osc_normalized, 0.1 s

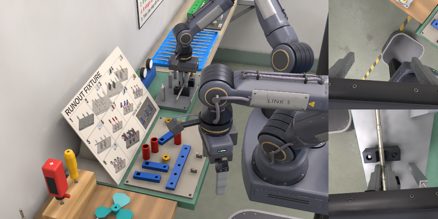R 460 -298 850, 0 0 -100, 100 -3 0, 7. L 209 414 1110, 0 0 -100, 42 -91 0, 110. Base. Camera 102 1078 1775, 25 -76 -59, -96 -28 -4

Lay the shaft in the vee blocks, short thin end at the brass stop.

[0.000, 0.000, 0.000, 0.000, 0.000, 0.000, 0.67, 0.000, 0.000, 0.000, 0.000, 0.000, 0.000, -1.00, 0.000, 0.000, 0.000]
